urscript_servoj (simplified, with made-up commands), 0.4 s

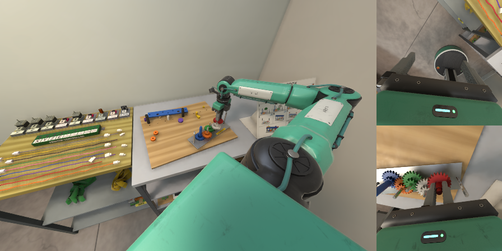R joints 92 101 -99 112 -93 84 12, 380 -597 93, 0 0 -100, -2 -100 0, 15. L joints 110 57 -96 109 104 -97 52, 534 299 267, 0 0 -100, 0 -100 0, 110. Torso joints 639. Base. Head -46 44. Camera 111 -60 584, 50 -51 -70, -72 -70 0
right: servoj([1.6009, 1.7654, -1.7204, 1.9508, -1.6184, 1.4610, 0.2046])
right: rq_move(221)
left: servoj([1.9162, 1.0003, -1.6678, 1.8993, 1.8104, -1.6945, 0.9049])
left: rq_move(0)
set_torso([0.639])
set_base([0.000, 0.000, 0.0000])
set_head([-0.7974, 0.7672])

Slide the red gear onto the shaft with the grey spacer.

right: servoj([1.5979, 1.7631, -1.7222, 1.9489, -1.6195, 1.4566, 0.2053])
right: rq_move(198)
set_base([0.000, 0.000, -0.0003])
